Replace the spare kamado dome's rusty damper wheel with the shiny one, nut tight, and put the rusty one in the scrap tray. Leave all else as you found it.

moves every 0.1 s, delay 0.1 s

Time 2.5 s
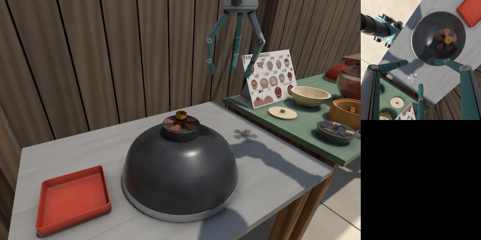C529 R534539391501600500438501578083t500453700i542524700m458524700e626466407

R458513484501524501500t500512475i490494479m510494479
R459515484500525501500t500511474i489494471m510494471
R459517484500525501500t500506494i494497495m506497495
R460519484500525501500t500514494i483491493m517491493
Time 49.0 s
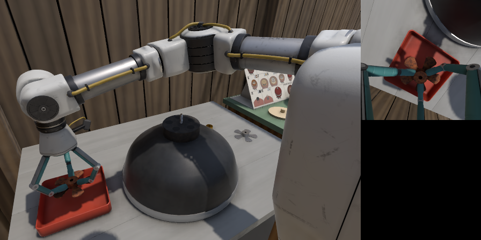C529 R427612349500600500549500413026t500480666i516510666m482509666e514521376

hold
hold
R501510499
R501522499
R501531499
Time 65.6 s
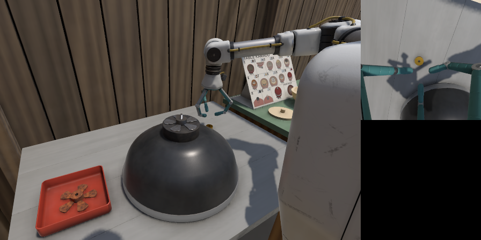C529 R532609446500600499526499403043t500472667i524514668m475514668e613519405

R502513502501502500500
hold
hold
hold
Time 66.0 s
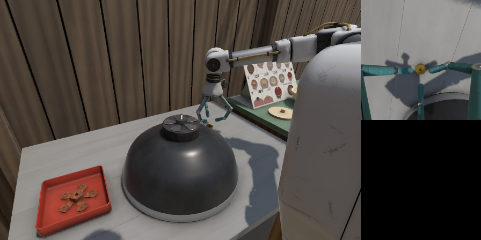C529 R534616448500600500523500403043t500472667i524514668m475514668e612521405

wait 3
R500498499
hold
hold
R500510499
R500521500
R500529499
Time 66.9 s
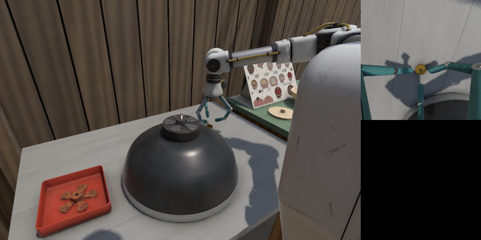C529 R534618448500600500523500403043t500472667i524514668m475514668e612523405

R499528499t500503500i497498500m503499500
R499521499t500508500i495497500m508496500
R500514499t500505500m505498500
Rt500505500i495497500m504497500
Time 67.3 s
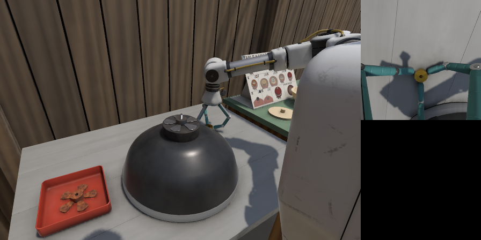C529 R533626449500600500523499403033t500477667i521512668m480512668e610526405

Rt500501500i499500500m500499500
Rt500504498i496498498m505497498
Rt500508496i491495495m510494495
Rt500510494i488493493m513493493
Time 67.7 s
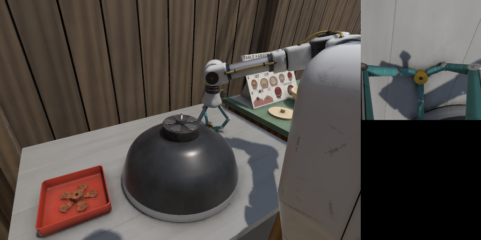C529 R533627449500600500523500403027t500481667i518510667m483510667e610527405

hold
R500493498
R499484498i488493494
R497471494e504487500
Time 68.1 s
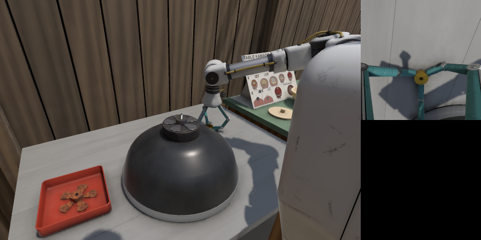C529 R534627449500600500523500403025t500482665i517510666m483510667e610527405

R495458488501499500500m512493493e508482499
R491449480501495500500t500509496m513492493e508479499
R488445473500490500500t500510494i486492492m514491491e506480499
R486445468500485500500t500512494i485491491m516491491e504480499
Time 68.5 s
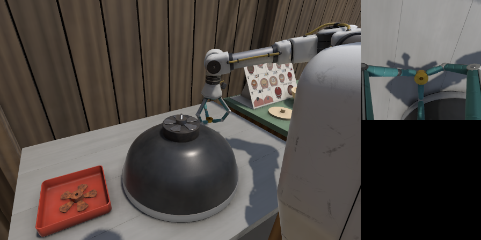C529 R532614445500600501526501403025t500482666i517510666m484510666e613522405

R484446464499482500500e503481499
R483448461500480500500t500511494e499482500
R482450458499479500500e498482500
R481452457500478500500e493483501
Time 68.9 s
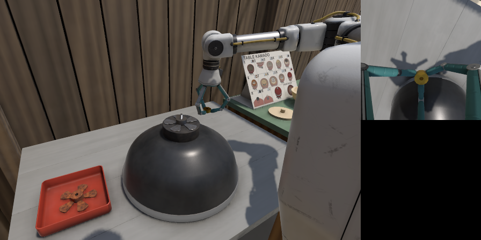C529 R526595432499600501547501412025t500482665i517510666m484510666e614514405

R481453455499477499500e491481501
R480454455500476499500
R479455454500475500500
R479457453500475500500
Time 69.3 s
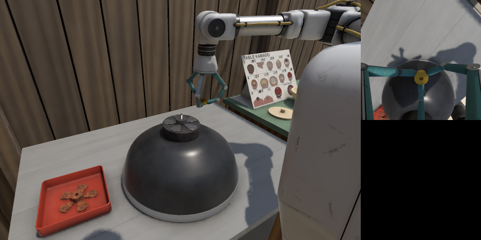C529 R519581418500600501568501427025t500482665i517510666m484510666e610507405

R479458452499475500500
R478459451499475500500e480479501
R478460450499476499500
R477462449500476500500
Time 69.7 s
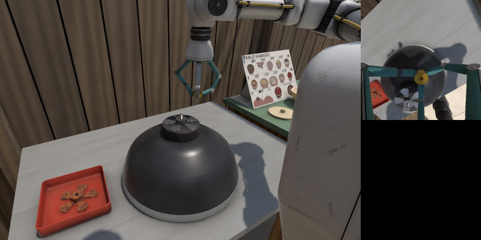C529 R512568403499600500586501449025t500482665i517510666m484510666e604501406

R477465447500477500500
R478470448500477500500
R479476451499478500500e471484499
R482486459499480500500
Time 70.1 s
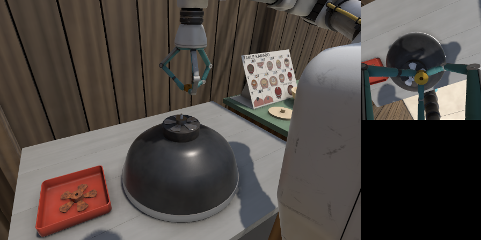C529 R505559389499600501595501469025t500482665i517510666m484510666e596496406

R487498469499482500500
R492505481500485500500
R496505490
hold
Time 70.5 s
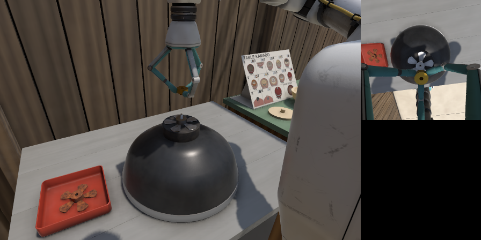C529 R501558380500600500599500490025t500482665i517510666m484510666e588494406

hold
hold
hold
R500509498500496500500
R500519498500491500500
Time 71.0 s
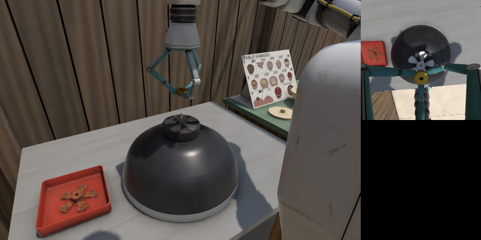C529 R501559379499600500600501492025t500482665i517510666m484510666e588494406

R500528498500487500500
R500531498500486500500
R500528498500488500500t500510495i484492491e501517503
R500524498500490500500e502511502
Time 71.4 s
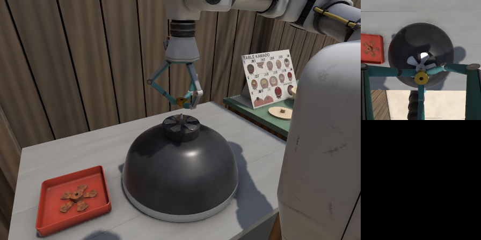C529 R501568379500600500600500506025t500482665i517510666m484510666e588500407

R499517498e503509502
R500512499
R500509498
R500508498
